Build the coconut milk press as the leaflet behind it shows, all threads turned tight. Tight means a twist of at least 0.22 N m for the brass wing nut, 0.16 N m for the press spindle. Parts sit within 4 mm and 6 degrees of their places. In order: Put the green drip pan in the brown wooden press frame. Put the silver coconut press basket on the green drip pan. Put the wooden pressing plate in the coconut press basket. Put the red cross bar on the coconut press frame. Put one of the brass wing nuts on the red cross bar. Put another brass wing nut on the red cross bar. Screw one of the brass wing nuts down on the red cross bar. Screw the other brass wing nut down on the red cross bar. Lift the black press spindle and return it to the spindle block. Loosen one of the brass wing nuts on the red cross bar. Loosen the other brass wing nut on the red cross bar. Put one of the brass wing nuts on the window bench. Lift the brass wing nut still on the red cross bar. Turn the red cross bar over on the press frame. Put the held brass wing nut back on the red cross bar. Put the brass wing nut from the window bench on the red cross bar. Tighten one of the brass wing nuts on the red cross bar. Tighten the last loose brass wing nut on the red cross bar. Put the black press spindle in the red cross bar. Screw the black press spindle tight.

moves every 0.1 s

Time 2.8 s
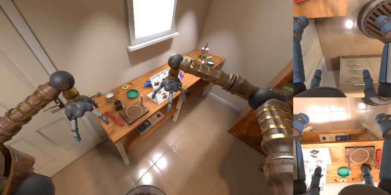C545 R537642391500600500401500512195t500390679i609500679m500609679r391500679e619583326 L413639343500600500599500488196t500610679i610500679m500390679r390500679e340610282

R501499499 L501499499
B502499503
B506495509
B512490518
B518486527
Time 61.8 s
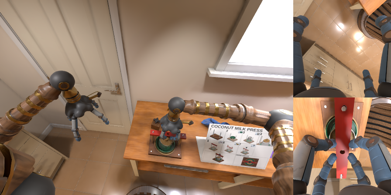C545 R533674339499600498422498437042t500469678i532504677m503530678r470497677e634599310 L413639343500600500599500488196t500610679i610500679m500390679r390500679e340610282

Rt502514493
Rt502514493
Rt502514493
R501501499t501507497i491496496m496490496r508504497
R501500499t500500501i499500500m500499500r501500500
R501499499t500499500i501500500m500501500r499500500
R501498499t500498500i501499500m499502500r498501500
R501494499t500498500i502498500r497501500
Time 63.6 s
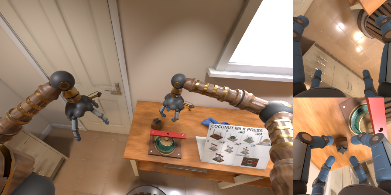C545 R541661373499600498401499484066t500458679i542500679m500543678r458500679e629592317 L413639343500600500599500488196t500610679i610500679m500390679r390500679e340610282

R514522555501529499500e480510513
R512532551502529499500e477518512
R512539547502529499500e476519511
R511542545502528499500
R511543545503527499500
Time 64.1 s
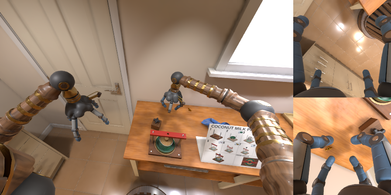C545 R548679402499600497408500538066t500458679i542500679m500543678r458500679e616600324 L413639343500600500599500488196t500610679i610500679m500390679r390500679e340610282

R510542544503527499500
R509540542502526499500e461514514
R509538538502523499500e458511515
R508536532503521499500e459511513
R506533523503517499500
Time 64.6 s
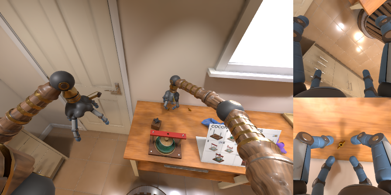C545 R553701424499600498435501576066t500458679i542500679m500543678r458500679e595607331 L413639343500600500599500488196t500610679i610500679m500390679r390500679e340610281

R504524513502511499500
R502515504502506500500
hold
R502501498
hold
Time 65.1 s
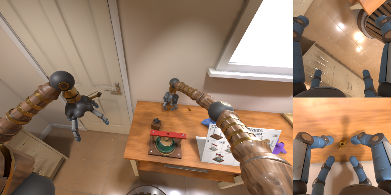C545 R554708428499600500444500583066t500458679i542500679m500543678r458500679e589610333 L414639343500600500599500488196t500610679i610500679m500390679r390500679e340610282

hold
hold
hold
R500499499
R500499498
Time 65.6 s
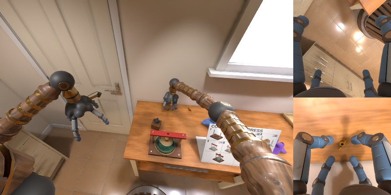C545 R554709428500600500444500583066t500458679i542500679m500543678r458500679e589610333 L413639343500600500599500488196t500610679i610500679m500390679r390500679e340610282

R500499498
hold
hold
R501506499500505499500t500504500i495500500m500496500r504500500
R501514499500509499500
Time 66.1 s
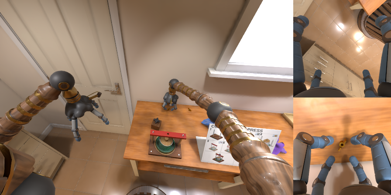C545 R554711428500600500449500586062t500459679i541500679m500541679r459500679e587611333 L413639343500600500599500488196t500610679i610500679m500390679r390500679e340610282

R501517499500507500500t500504500i495500500m500496500r504500500
R501516498t500504500i494500500m500496500r504500500
R501512498t500504500i495500500m500496500r504500500
R501508499t500504500i494500500m500496500r504500500
Rt500504500i494500499m500496500r505500500
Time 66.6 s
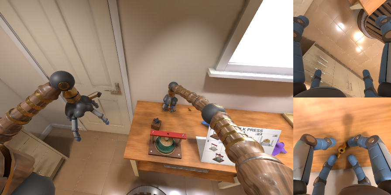C545 R554718429500600500452500588050t500466679i533500679m500536678r465500679e582614333 L414639343500600500599500488196t500610679i610500679m500390679r390500679e340610282

R501501497t500504500i495500500m500496500r504500500
Rt500504500i495500500m500496500r504500500
Rt500504500i496500500m500496500r504500500
Rt500504500i495500500m500496500r504500500
Rt500504500m500496500r504500500
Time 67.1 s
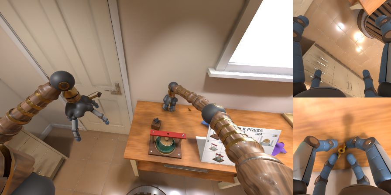C545 R554718429500600500452500588039t500472679i526500679m500530679r470500679e582614333 L414639343500600500599500488196t500610679i610500679m500390679r390500679e340610282

Rt500504500i496500500m500496500r504500500
Rt500504500i495500500m500496500r504500500
Rt500504500m500496500r504500500
Rt500504500i496500500m500496500r505500500
Rt500504500i495500500m500496500
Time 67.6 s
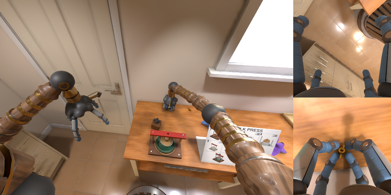C545 R554718429500600500452500588027t500478679i521500679m500525679r476500679e582614333 L414639343500600500599500488196t500610679i610500679m500390679r390500679e340610282

Rt500504500m500496500r505500500
Rt500504500i495500500m500496500r505500500
Rt500504500i495500500m500496500r505500500
Rt500504500i495500500m500495500r505500500
Rt500505500i501500500m500495500r500501500
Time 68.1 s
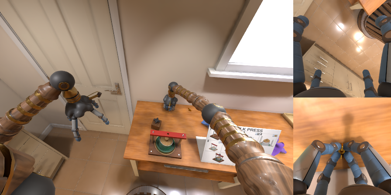C545 R554718429500600500452500588017t500483679i516500679m500519679r481500679e582614333 L414639343500600500599500488196t500610679i610500679m500390679r390500679e340610282

Rt500499500i501500500m500495500
Rm500495500
Rt500504498i493499497m500495497r507499497
Rt500509496i487500494m500492495r513499494
Rt500513494i483500491m500488492r517499492
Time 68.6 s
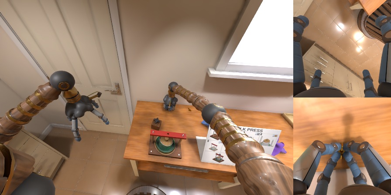C545 R554718429500600500452500588013t500484679i514500679m500516678r482500679e582614333 L414639343500600500599500488196t500610679i610500679m500390679r390500679e340610282

hold
hold
R500493498i486498492
R499484496
R496476489e519492499
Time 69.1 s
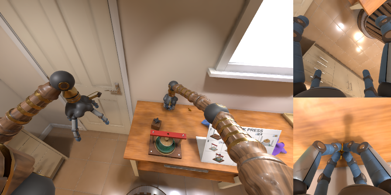C545 R553714427500600500452500588012t500484679i514500678m500516678r482500679e585613332 L414639343500600500599500488196t500610679i610500679m500390679r390500679e340610281

R492473479e528492495
R488470470e532495492
R485468464e530496491
R482465461e526495491
R479463457e523494492
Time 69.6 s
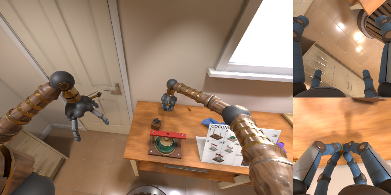C545 R544696410501600501452499588012t500484679i514500678m500516678r482500679e604610327 L413639343500600500599500488196t500610679i610500679m500390679r390500679e340611282

R478462454e520494493
R478461453498499500500e516494494
R478461452e512493496
R478462452e509492498
R478462453e506492500
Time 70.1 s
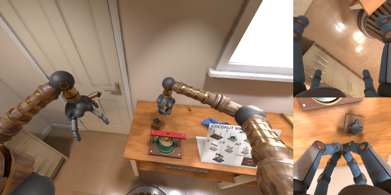C545 R531675385501600501452499588012t500484679i514500678m500516678r482500679e615606322 L413639343500600500599500488196t500610679i610500679m500390679r390500679e340610282

R477462453498499501500e502492502
R477463453e499491504
R476464452499499500500i486497492m499488493r516498491
R474473449e495482510
R472485446498499500500e492481512
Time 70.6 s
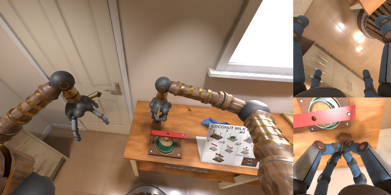C545 R517658359500600501450499587012t500484679i514500678m500516678r482500679e616600324 L413639343500600500599500488196t500610679i610500679m500390679r390500679e340610282

R474499449498498500500e488498508
R478512457e486512504
R486518470e490514501
R494517484
R499511494
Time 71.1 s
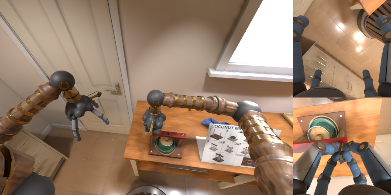C545 R509664342500600500449500586012t500484679i514500678m500515678r482500679e611603326 L414639343500600500599500488196t500610679i610500679m500390679r390500679e341610282

R500504498i486497492m499489494
hold
hold
hold
R501501499
R501503500
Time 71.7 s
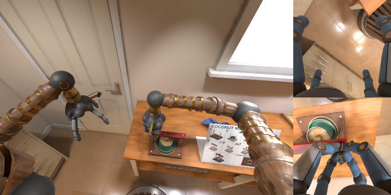C545 R508665342500600500449500586012t500484679i514500678m500516678r482500679e611604326 L414639343500600500599500488196t500610679i610500679m500390679r390500679e340610282

R501504500
R501504499
R501504498
R501504498
R501504499i486496492m499490495
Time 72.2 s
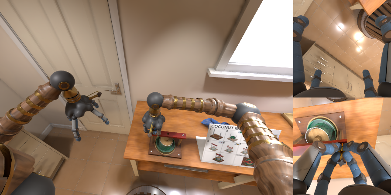C545 R508668342500600500449500586012t500484679i514500678m500516678r482500679e611605326 L414639343500600500599500488196t500610679i610500679m500390679r390500679e340610282

R502505499
R502506499
R501499499
hold
hold
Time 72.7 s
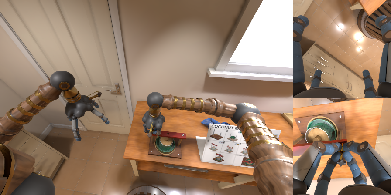C545 R508668342500600499449501586012t500484679i514500678m500516678r482500679e610605326 L414639343500600500599500488196t500610679i610500679m500390679r390500679e341610282

hold
hold
hold
R502496499
R502492499
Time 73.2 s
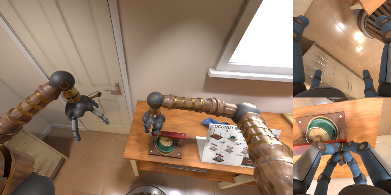C545 R508667342500600500449500586012t500484679i514500678m500516678r482500679e611605326 L414639343500600500599500488196t500610679i610500679m500390679r390500679e340610282

R501493499
hold
hold
hold
R501500499
R501502499
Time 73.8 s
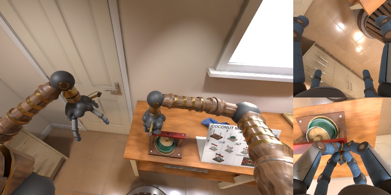C545 R508666342500600500449500586012t500484679i514500678m500516678r482500679e611604326 L414639343500600500599500488196t500610679i610500679m500390679r390500679e340610282

R502503499499500500500
R502504499
R501504499
R501504499
R501504498
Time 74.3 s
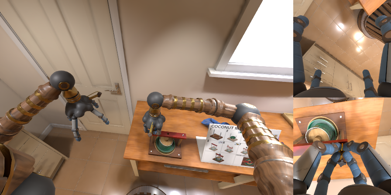C545 R508668342500600499449501586012t500484679i514500678m500516678r482500679e611606325 L414639343500600500599500488196t500610679i610500679m500390679r390500679e340610282

R501504498t500512493m499491495r515497492
R501502499
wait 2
Rt500506497i493498496m499495498r508499496
R501499499t500500501i499500500m500499500r501500500
R501492499t500499500i501500500m500501500r499500500
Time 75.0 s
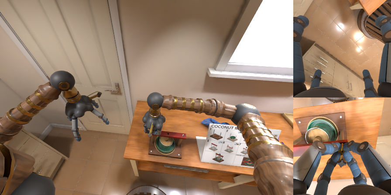C545 R508668342500600499449501586014t500483680i515500679m500517679r481500679e611606325 L414639343500600500599500488196t500610679i610500679m500390679r390500679e340610282

R501483500t500499500i502500500m500502500r499500500
R505472503501498500500t500498499i502500499m500502499r498500499e503483505
R512466507501496500500t500496500i504500500m500504500r497500500e508476504
R526472517501493499500t500491500i510500500m500509500r491500500
R539483528502491499500t500487500i515500500m500514501r487500500
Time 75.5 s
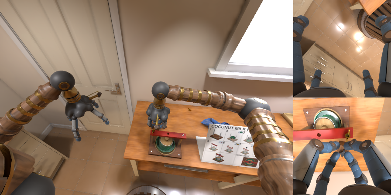C545 R517655349501600501442500582026t500477679i521500678m500522678r476500679e615597326 L414639343500600500599500488196t500610679i610500679m500390679r390500679e341610282

R546499534502493499500t500489500i513500500
R547512536501495499500t500493500
R546519536501496499500i504500501e523499483
R544522536501497499500m500502500e519499485
R543523536501497499500e515501487
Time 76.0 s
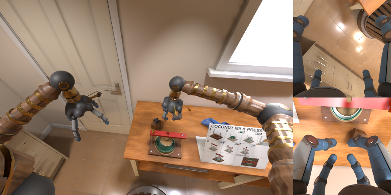C545 R542663369502600502435500576045t500467679i532500679m500532679r467500679e629595316 L413639343500600500599500488196t500610679i610500679m500390679r390500679e340610282

R543525536502497499500
R543526536
R543526536502499500500
R543527536502498499500e502505496
R543527536501498499500e499502500
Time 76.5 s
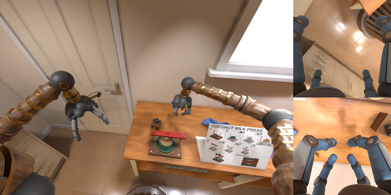C545 R566678390503600503432500573046t500467679i532500679m500533679r467500679e634598310 L413639343500600500599500488196t500610679i610500679m500390679r390500679e340610282

R542527536501498499500
R541528536502497499500
R540529535502497499500
R540530535502497499500e486507509
R540531535503497499500e482507513
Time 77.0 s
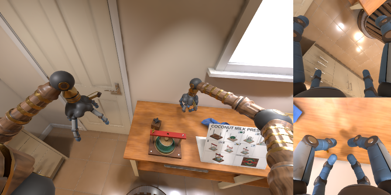C545 R589694410503600504427500569046t500467679i532500679m500533679r467500679e629602313 L413639343500600500599500488196t500610679i610500679m500390679r390500679e340610282

R538531534503497498500
R532530529503496498500
R526528523502495498500
R517521515502495498500
R507515507503496498500
